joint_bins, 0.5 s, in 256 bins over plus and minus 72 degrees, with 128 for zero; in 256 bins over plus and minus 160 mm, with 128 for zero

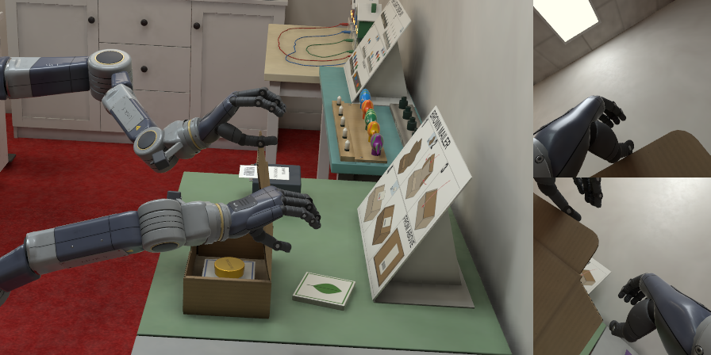R joints 37 64 -47 57 91 -27 -46, 777 -253 209, 71 29 -64, 59 25 77, 44, tips 15 17 124, 21 76 126, 4 76 126, -12 77 122, -27 79 109. L joints 3 91 -104 63 -34 -61 124, 730 -79 329, 97 -20 -16, -15 3 -99, 39, tips 15 -22 124, 21 -76 126, 4 -77 125, -13 -77 122, -27 -79 109. Torso joints 481. Base. Camera 727 -1570 841, 0 93 -38, 100 2 5

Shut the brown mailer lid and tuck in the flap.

127 129 128 127 129 128 127 117 128 128 128 128 128 128 128 128 128 128 128 128 128 128 128 131 121 124 140 124 116 127 137 127 133 127 128 128 128 128 128 128 128 128 128 128 128 128 126 128 128 128
